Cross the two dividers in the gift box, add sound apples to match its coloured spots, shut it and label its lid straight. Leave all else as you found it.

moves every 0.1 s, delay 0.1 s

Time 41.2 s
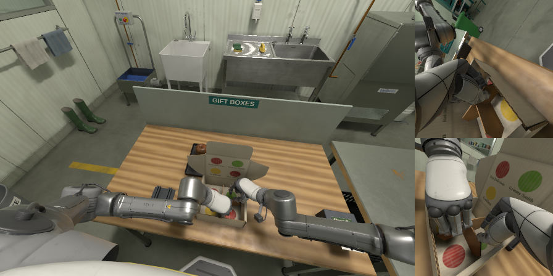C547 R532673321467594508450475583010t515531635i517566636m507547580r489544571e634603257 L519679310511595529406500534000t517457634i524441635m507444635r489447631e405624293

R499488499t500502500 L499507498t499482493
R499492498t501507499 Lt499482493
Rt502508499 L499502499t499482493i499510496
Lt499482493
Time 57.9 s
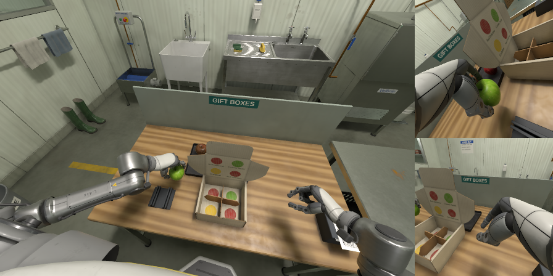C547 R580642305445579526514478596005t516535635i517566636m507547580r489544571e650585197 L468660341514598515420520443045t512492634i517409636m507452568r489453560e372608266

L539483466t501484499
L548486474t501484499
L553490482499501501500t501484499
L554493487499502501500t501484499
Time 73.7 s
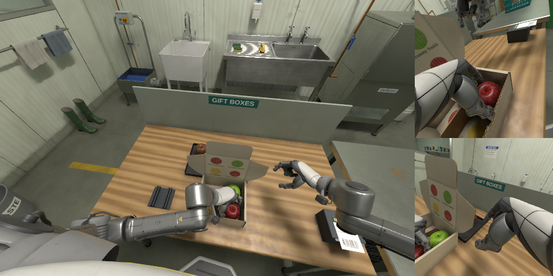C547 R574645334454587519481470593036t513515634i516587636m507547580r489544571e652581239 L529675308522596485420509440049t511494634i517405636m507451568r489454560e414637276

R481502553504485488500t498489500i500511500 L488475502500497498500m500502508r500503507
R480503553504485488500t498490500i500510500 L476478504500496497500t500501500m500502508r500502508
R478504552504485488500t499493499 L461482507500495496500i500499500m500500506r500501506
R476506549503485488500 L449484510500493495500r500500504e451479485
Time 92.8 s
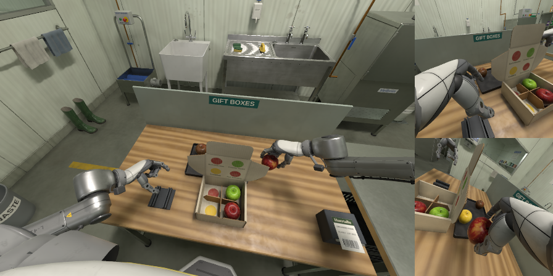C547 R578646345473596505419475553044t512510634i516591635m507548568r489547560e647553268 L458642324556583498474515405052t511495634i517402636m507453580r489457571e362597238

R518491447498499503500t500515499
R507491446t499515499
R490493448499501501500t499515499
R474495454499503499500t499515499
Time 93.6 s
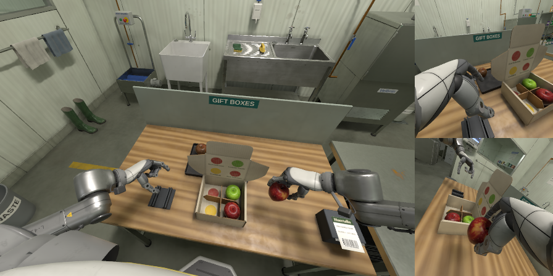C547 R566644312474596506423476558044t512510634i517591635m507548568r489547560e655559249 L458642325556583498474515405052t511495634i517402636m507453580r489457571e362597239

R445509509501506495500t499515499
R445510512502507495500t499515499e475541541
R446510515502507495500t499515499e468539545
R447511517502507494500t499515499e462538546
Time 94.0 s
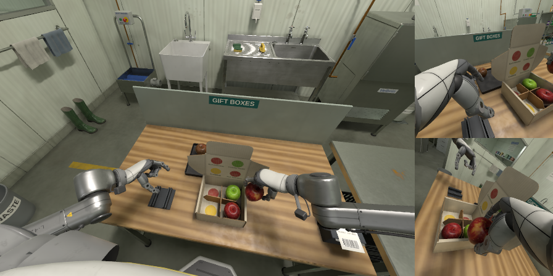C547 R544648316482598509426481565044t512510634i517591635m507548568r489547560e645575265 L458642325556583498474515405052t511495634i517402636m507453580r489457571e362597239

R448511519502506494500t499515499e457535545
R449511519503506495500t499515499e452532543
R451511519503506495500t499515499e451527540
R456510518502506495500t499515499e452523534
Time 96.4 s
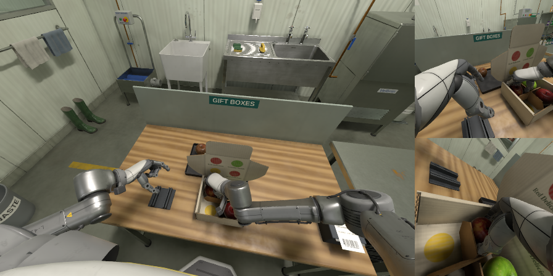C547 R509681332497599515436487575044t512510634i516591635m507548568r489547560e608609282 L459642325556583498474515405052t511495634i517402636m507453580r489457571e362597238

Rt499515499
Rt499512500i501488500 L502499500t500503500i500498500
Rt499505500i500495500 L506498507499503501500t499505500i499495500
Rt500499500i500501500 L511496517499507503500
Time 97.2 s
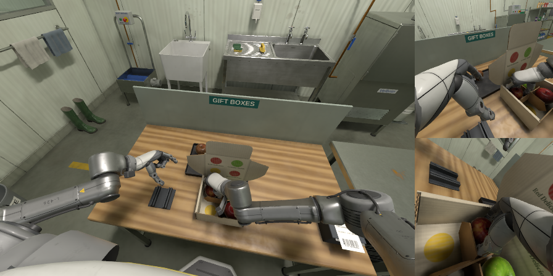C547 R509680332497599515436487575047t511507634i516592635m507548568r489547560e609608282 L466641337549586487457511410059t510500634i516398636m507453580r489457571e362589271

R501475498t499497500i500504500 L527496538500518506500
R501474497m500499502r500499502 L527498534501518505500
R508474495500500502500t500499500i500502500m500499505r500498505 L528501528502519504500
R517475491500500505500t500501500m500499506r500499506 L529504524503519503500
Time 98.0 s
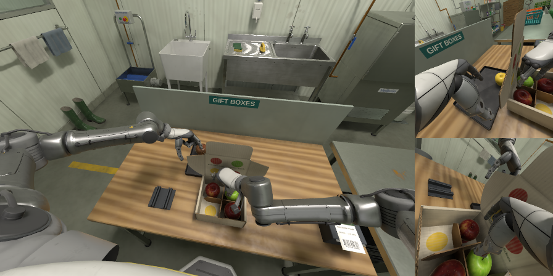C547 R523661325486598515439480577050t511505634i516597635m507547578r489544569e631596270 L488644360527592472417508445059t510500634i516398636m507453580r489457571e384582313

R554484479498509510500 L528510505506518501500
R554483481498512511500m500500501r500500501 L528511503506519501500
R554483482497514511500 L529511502506519500500
R554483481497515511500e527482436 L529511500506518500500
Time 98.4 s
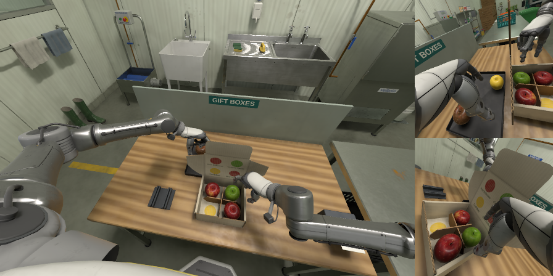C547 R545654317474595515454474585050t511505634i516597635m507547580r489543571e646591244 L499649363519594472405510471059t510500634i516398636m507453580r489457571e398587322

R553483481498515510500e522479439 L529511499506518500500
R552483480498516508500 L529512498506518500500
R549484479497516506500 L529512497505518500500
R545485479497514505500 L529511497505518500500
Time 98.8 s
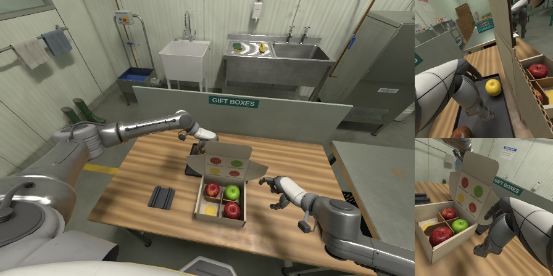C547 R563647311466592518474472593050t511505634i516597635m507547580r489543571e652584226 L510654363513596475401512494059t510500634i516398636m507453580r489457571e408591327

R535488483498511503500 L528511497506518500500
R525491487499508501500 L528512496506518500500
R513495493499505501500 L526511497506517500500
L524510497505515500500
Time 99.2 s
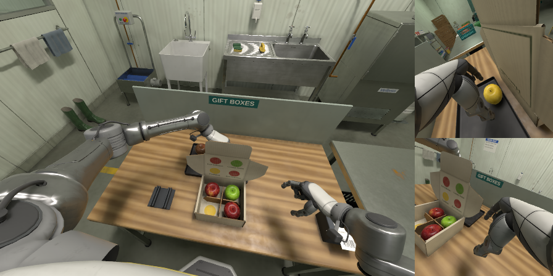C547 R578642305464591521491474596050t511505634i516597635m507547580r489543571e655575209 L522659362507598480403511521059t510500634i516398636m507453580r489457571e425594332

L519508497504512500500
L513506497503509500500
L507502498
hold
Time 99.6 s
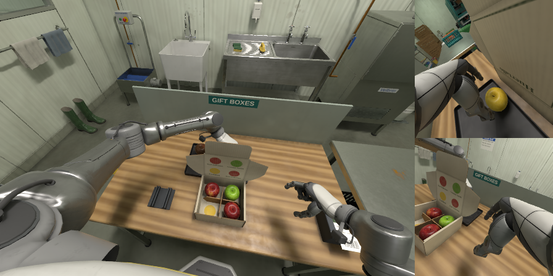C547 R579642304464591521493475597050t511505634i516597635m507547580r489543571e655574208 L531663361503599484409510541059t510500634i516398636m507453580r489457571e438595333

hold
hold
R499499499
hold
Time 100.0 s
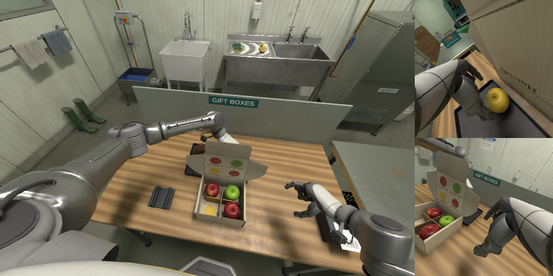C547 R579642304464591521493475597050t511505634i516597635m507547580r489543571e655574208 L531663361503599485409509541059t510500634i516398636m507453580r489457571e439595333

L498499500
R498499499 L497499500
hold
hold
hold
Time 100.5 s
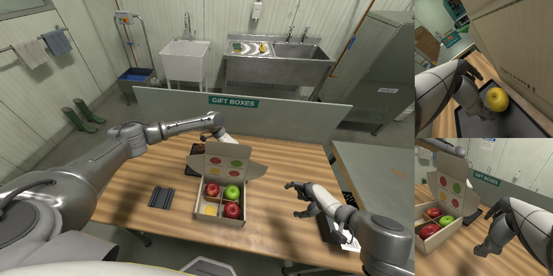C547 R579642304464591521493475597050t511505634i516597635m507547580r489543571e655574208 L531663362503599485409509540059t510500634i516398636m507453580r489457571e438595333

L498510498
L498521496
L498528494e508511493
L500528494e511510494
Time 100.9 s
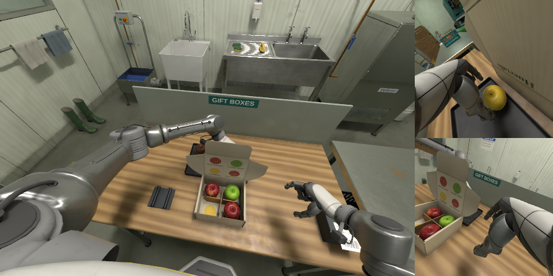C547 R579642304464591521493475597050t511505634i516597635m507547580r489543571e655574208 L530671361504599485409510540059t510500634i516398636m507453580r489457571e440599332

L499526495
L500522496
L500512497
L499504498501500499500
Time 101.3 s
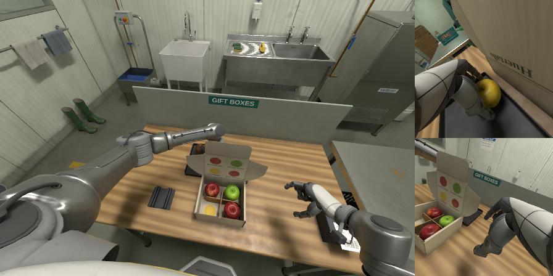C547 R579642304464591521493475597050t511505634i516597635m507547580r489543571e655574208 L531680359503599484409510541059t510500634i516398636m507453580r489457571e443603329

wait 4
Lt500498500i500502500
Lt501496500i500503500
Li500503500
Lt501496500i500503500
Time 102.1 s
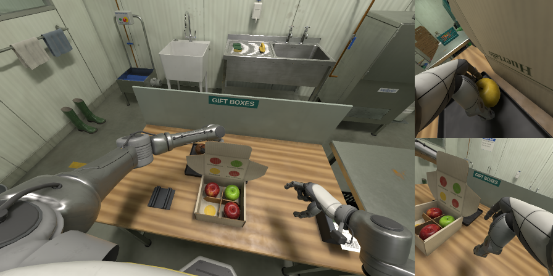C547 R579642304464591521493475597050t511505634i516597635m507547580r489543571e655574208 L531680359504599485409510541053t511496634i516402636m507453580r489457571e443603329

Lt501496500i500503500
Li500503500
Lt501496500i500503500
Lt501496500i500503500
Lt501496500i500503500
Lt501496500i500503500
Lt500498500i500502500
Lt500492500i500507500m500500497r500500498
Lt501487500i501513500r500500497
Lt500486499i501513499m500500496r500500497
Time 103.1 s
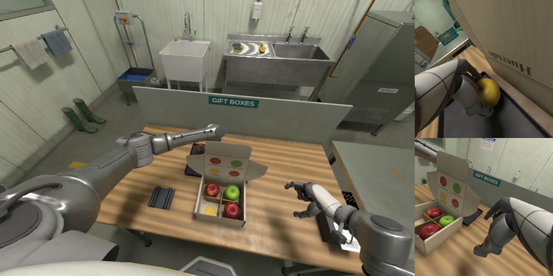C547 R579642304464591521493475597050t511505634i516597635m507547580r489543571e655574208 L531680359504599485409510541044t512490634i516407636m507453579r489457570e443603329

R500499500500501501500 L499493499t500486499i501514499m500500497r500500497
R502498503500504503500 L499484499t500486499m500500497r500500497
R505496507500508506500 L495476500501499502500t500486499m500500497r500500497
R507495510500511509500 L487471500502498504500t500486499m500500497r500499497
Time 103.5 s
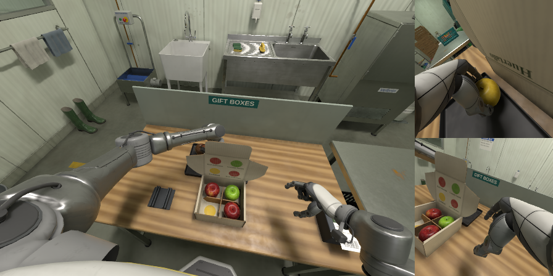C547 R580642305462590522497475597050t511505634i516597635m507547580r489543571e654576206 L530677359504599485409510540043t512489634i517408635m507453575r489456566e440601330

R508494511499513510500e496511496 L475472501504497506500t500486499m500500497r500499497
R508494512499515511500e496512497 L460477502504496507500t500486499m500500497r500499497
R508493513499515512500 L449484503504495507500t500486499m500500497
R509493513499515512500 L444489503503495506500t500486499m500500497r500499498e454483495
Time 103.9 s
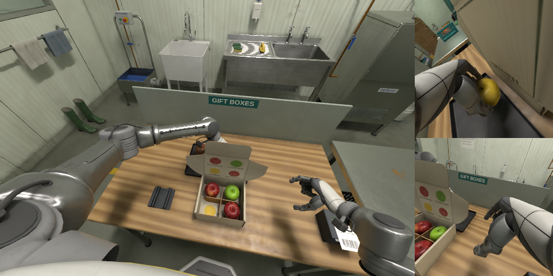C547 R583639311453584529520478596050t511505634i516597635m507547580r489543571e652581204 L518667360495599491407499536043t512489634i517408635m507453571r489455562e424593331

R509493513499515512500 L443491502503494505500t500486499m500499498e454483492
R509494513499516512500 L443492500502493505500t500486499r500498499e455484489
R509493512499515511500 L444491498502492504500t500486499m500499499e455485485
R509493512499515511500 L444489498502490503500t500486499e455483482
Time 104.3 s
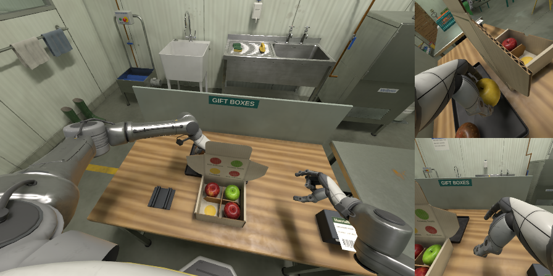C547 R588636317446575538544486589050t511505634i516597635m507547580r489543571e651586203 L495663361489599495404491527043t512489634i517408635m507452568r489454560e404586326

R508494512499515511500 L445486496503488503500t500486499
R508495511499514511500 L446482493503485503500t500486499
R506495508499512509500 L451479489502483502500t500486499
R505496506499509507500 L457477486502482501500t500486499
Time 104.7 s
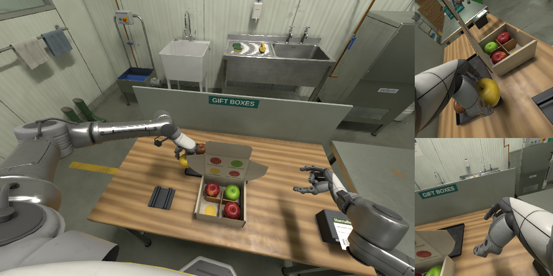C547 R592634322443567548562496578050t511505634i516597635m507547580r489543571e648592203 L472657359486599497401486507044t512489634i517408635m507451568r489453560e384577315

R503497504500506504500 L466477484502481500500t500486499
L475478481502480499500t500486499
L484479478502480498500t500486499
R500499499500500500500 L493481475502481497500t500486499
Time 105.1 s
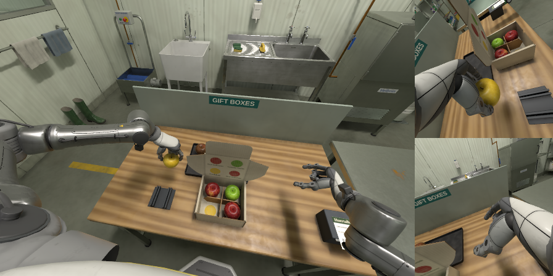C547 R593633324444564552567500574050t511505634i516597635m507547580r489543571e648594203 L459648353488599496403487479044t512489634i517408635m507451568r489453560e370568303

L506486470501482496500t500486499
L520493465501483495500t500486499
R500500499 L532500463500485494500t500486499
L540505464500489493500t500486499
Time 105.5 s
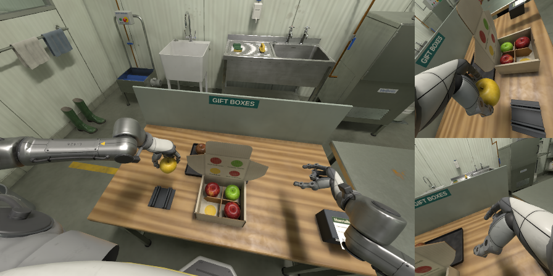C547 R593633325444564552567500574050t511505634i516597635m507547580r489543571e648594204 L464643340495600496411493455044t512489634i517408635m507451567r489453560e366575294

L544509467500492493500t500486499
L546512469500494494500t500486499
L547514471500496494500t500486499
L547515471500497494500t500486499
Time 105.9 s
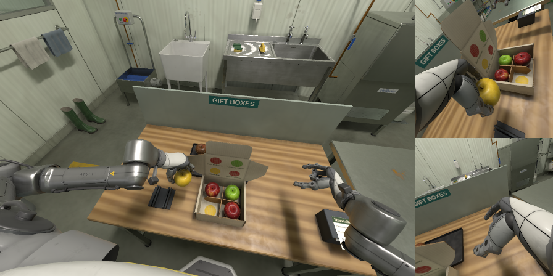C547 R593633325444565552567500574050t511505634i516597635m507547580r489543571e648594204 L482648327504600495417501445044t512489634i517408635m507451567r489453560e376599291

L545515473500497494500t500486499
L542514475500498495500t500486499
L535512479501499496500t500486499
L527509484501499496500t500486499
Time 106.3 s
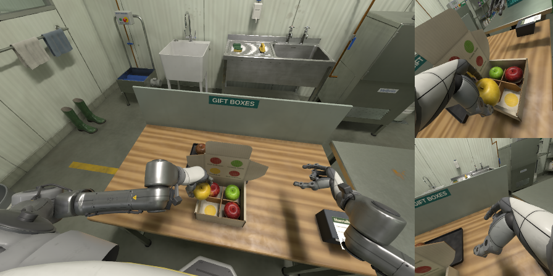C547 R593633325444565552567500574050t511505634i516597635m507547580r489543571e647594204 L501654317512599495419507442044t512489634i517408635m507451568r489453560e390619285

L516505489500499497500t500486499
L506502495t500486499
Lt500486499
L499499499t500486499
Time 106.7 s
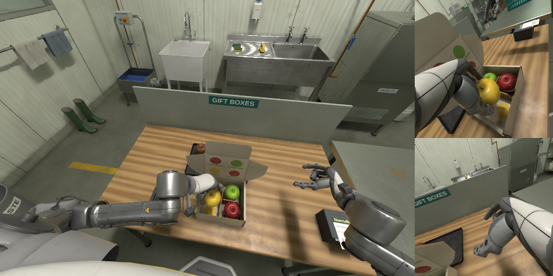C547 R593633325444564552567500574050t511505634i516597635m507547580r489543571e647594204 L507657313515599496420510441044t512489634i517408635m507451568r489453560e394624283

Lt500486499
L499504498t500486499
L497514496t500486499
L496524495t500486499
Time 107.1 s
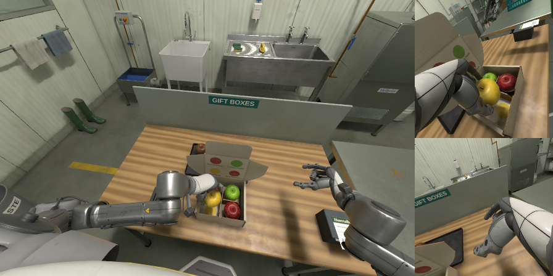C547 R593633325444564552567500574050t511505634i516597635m507547580r489543571e647594204 L507658313515599496420510441044t512489634i517408635m507451567r489453560e394624281

L496530495t500486499
L497531496t500486499
L498530497t500486499e501504489
L499526499t500486499
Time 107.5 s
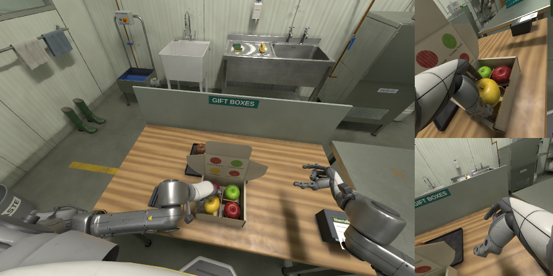C547 R593633325444564552567500574050t511505634i516597635m507547580r489543571e647594204 L506671311515599496420510441044t512489634i517408635m507451568r489453560e394627275

L499520500t500486499
L499515499t500486499
L499512499t500486499
L499508499t499486499
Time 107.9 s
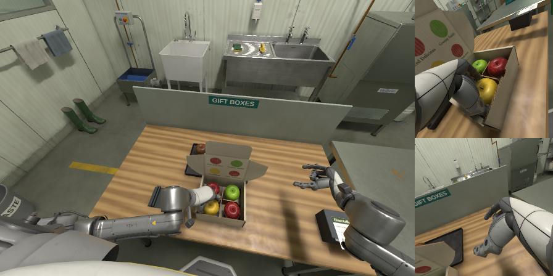C547 R593633325444564552567500574050t511505634i516597635m507547580r489543571e647594204 L506679311515599496420510441044t512489634i517408635m507451567r489453560e394628273

L499504499t499486499
Lt499486499
Lt499486499
Lt499486499
Lt500493499i501507500
Lt500501500i500500501
L499499499i500499500
hold
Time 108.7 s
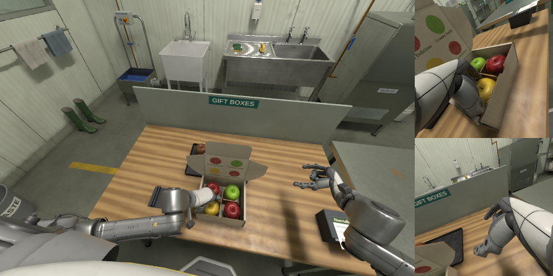C547 R593633325444564552567500574050t511505634i516597635m507547580r489543571e647594204 L506681311515599496420510441045t512490634i517406636m507451567r489453560e395629272

L499494499t500501500i500500499
L499486499i500499500
L499479500t499504500i500497500
L499477500m500500501r500501501
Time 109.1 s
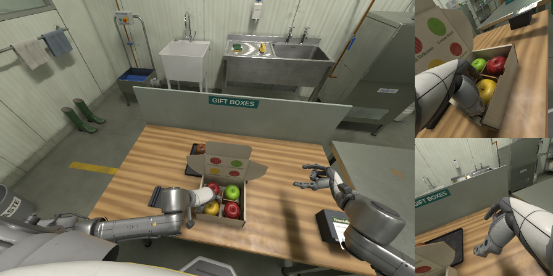C547 R593633325444564552567500574050t511505634i516597635m507547580r489543571e647594204 L506678311515599496420510441047t512491634i517405635m507451567r489453560e394628273

L499477500500499499500t500502500m500501504r500502503
L499477500499498498500t500501500m500501505r500502504
L498478502498494496500t500501500m500500506r500501506
L496478505498490494500m500500506r500501506
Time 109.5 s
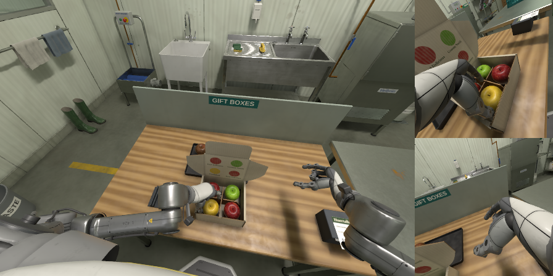C547 R593633325444564552567500574050t511505634i516597635m507547580r489543571e647594204 L506668312517598496421511439050t511494634i516403635m507452572r489455564e393626274

L493478508497487492500t500501500m500500506r500501505
L491474510497485491500t500501500m500501505r500501504
L490471510497485491500e496501487
L490471509497487492500e496500490
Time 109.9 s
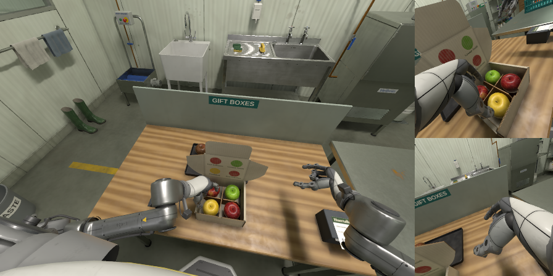C547 R593633325443564552567500574050t511505634i516597635m507547580r489543571e647594204 L504658315529596496436516425051t511495634i516403635m507453579r489457570e391627267

L491475508497489494500
L493480505498492495500
L496488503499495497500
L498494501
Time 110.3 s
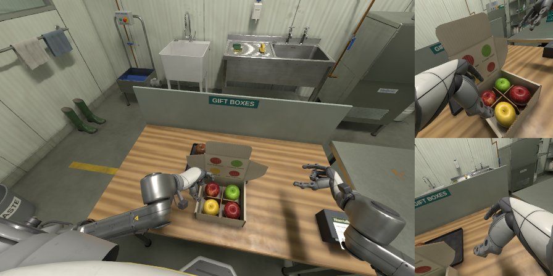C547 R593633325444564552567500574050t511505634i516597635m507547580r489543571e647594204 L501648319538592497449518416051t511495634i516403635m507453580r489457571e390627264

hold
hold
L499500499
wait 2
L499500498
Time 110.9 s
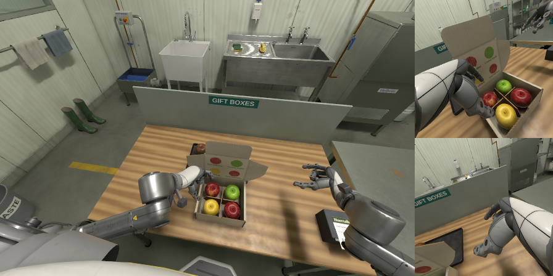C547 R593633325444564552567500574050t511505634i516597635m507547580r489543571e647594204 L501648319538592497450518415051t511495634i517403635m507453580r489457571e390628264

hold
hold
hold
R491502503t500503500i500496500 L490496501499496498500t500499500i499504500
R481505507t501506500i500493500 L479493504499493496500t501495500i500508500
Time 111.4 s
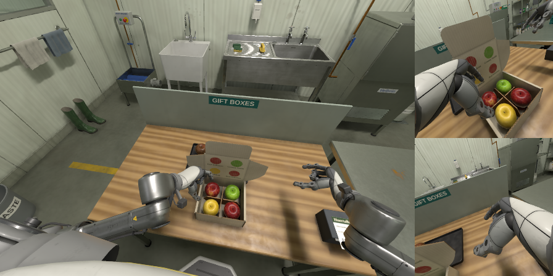C547 R593633325444565552567500574050t511505634i516597635m507547580r489543571e647595205 L501648319538592497450518415051t511495634i516403635m507453580r489457571e390627263

R470508512t501509500i500490500e489525523 L467489506498489494500t501492500i500511500
R464510515t502510500i500489500 L460486508497486493500t501490500i500511500e474482475
R462512516t502510500i500489500 L457484509497484492500t502491500i500511500e459462492
R465511515t501509500i500489500 L459483509497484492500t502491500i500511500e450443511
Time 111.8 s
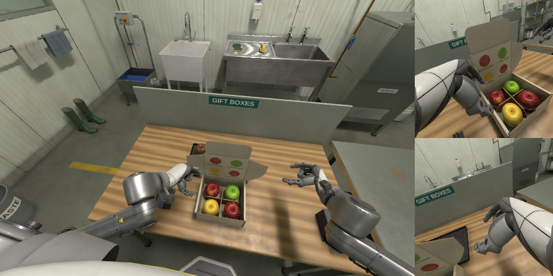C547 R580637330443564552567500574034t513516634i516584635m507547580r489543571e641607215 L487642322547588501467518407036t513486634i516416635m507453580r489457571e377618255

R470508511t501507500i500489500 L466482508496484492500t501492500i500511500e453436522
R475505506t501507500i500495500 L473481508496484491500t501493500i500505500e465440524
R479503503t501508500i500496500 L482482510497484490500t501492500i500504500e480459517
R480503502t500502499i501495499r500500499 L488486513497483490500t500500499i500503500e491479512
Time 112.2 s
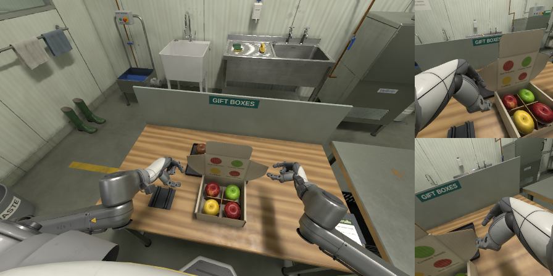C547 R569641335444565552567500574019t514525634i516574635m507547580r489543571e634616222 L475635326556582508492516402021t514477634i516426635m507453580r489457571e363595263

R481502502t500499500i500499500r500501500 L494493519496484490500t500496499i501509499m500500499r500500499e502502506
R483501502t500501500i500499500r500501500 L496502527496484490500t500499500i500501500m500500501r500500501e510519502
R489500501t500502500i500499500r500500501 L498511534497484490500t500497501e517531500
Rt501508499i501492498m500500498r500500498 L500517537497484490500t500500501i499497500r500500501e522536501
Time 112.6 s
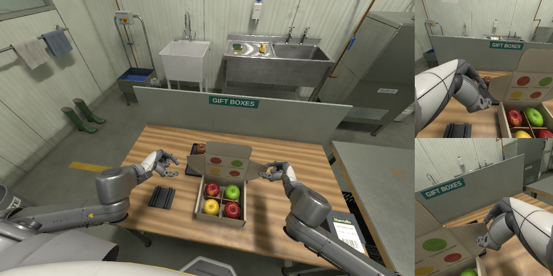C547 R561642336444564552567500574016t515527634i517572635m507547580r489544571e630620226 L472633336564574518517510402015t515473634i517431635m507453580r489457571e366600264

Rt500501500i499500500m500500501r500499500 L503518532497485490500t500496499i500505499m500500499r500500499e525537499
Rt500502500i500499500m499500500 L506516523497486491500t500498500i499500500m500500499r500500499e526536497
Rt500498501i499504501m500500501 L510511512498490493500
L513505503500494496500m500500501
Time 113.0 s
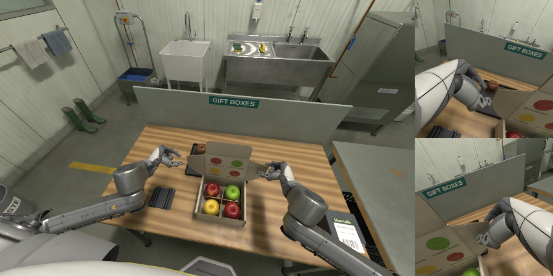C547 R561642336444565552567500574011t515531634i517569635m507547580r489543571e629620226 L474640349570566528537501407012t515470634i516431635m507453580r489457571e375613263

L517502497500497498500
L521502496i500499500
Ri500501500 L522502496e518515508
L519502496e516512507
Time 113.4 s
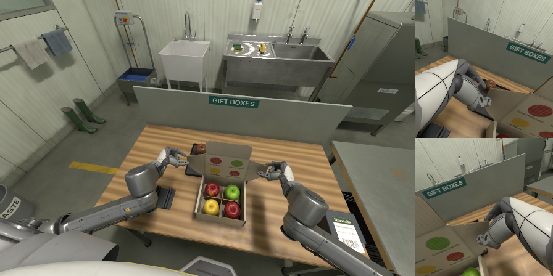C547 R561642336444565552567500574013t515529634i516571635m507547580r489543571e629620226 L481641349570564531541500409014t515471635i516429635m507453580r489457571e383621265

L511501496e510507504
L504500498e504503502
Le501500502
hold
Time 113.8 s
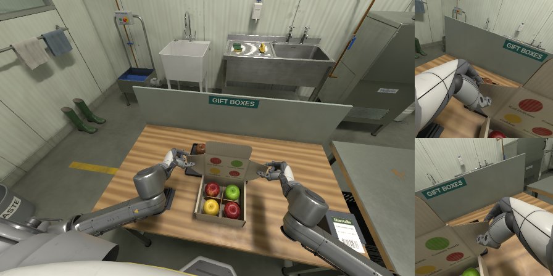C547 R561642336444564552567500574013t515529634i517571635m507547580r489543571e629620226 L485642348570564531541500409014t515471635i516429635m507453581r489457571e385623265

Rt501502500i500499500 Lt501497500i500501500
Rt501506500i500496500 Lt501494500i500505500
Lt501494500
Rt501505500i500496500 Lt501495500i500505500
